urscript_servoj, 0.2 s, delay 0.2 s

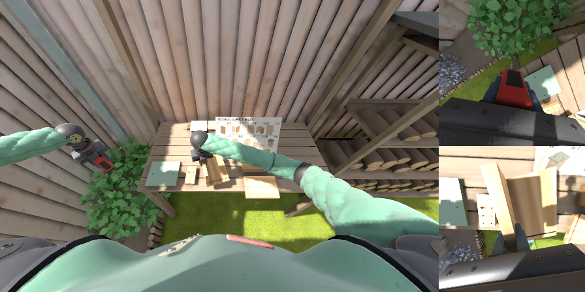R joints 41 19 -71 109 46 -102 62, 568 95 924, 0 0 -100, 26 -97 0, 16. L joints 31 91 -57 119 77 -67 -103, 518 584 1010, 0 -1 -100, 71 -70 0, 42. Torso joints 892. Base. Head 0 52. Camera 137 8 1643, 61 0 -79, 0 -100 0
servoj([0.7213, 0.3311, -1.2453, 1.9015, 0.7975, -1.7790, 1.0806]) # right
rq_move(218) # right
servoj([0.5426, 1.5798, -1.0027, 2.0728, 1.3412, -1.1614, -1.8041]) # left
rq_move(158) # left
set_torso([0.892])
set_base([0.000, 0.000, 0.0000])
set_head([0.0004, 0.9055])

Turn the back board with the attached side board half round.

servoj([0.6643, 0.2887, -1.1320, 1.8406, 0.7328, -1.8248, 1.4672]) # right
rq_move(255) # right
servoj([0.5427, 1.5801, -1.0025, 2.0738, 1.3410, -1.1617, -1.8034]) # left
rq_move(181) # left
set_base([0.000, 0.000, 0.0001])
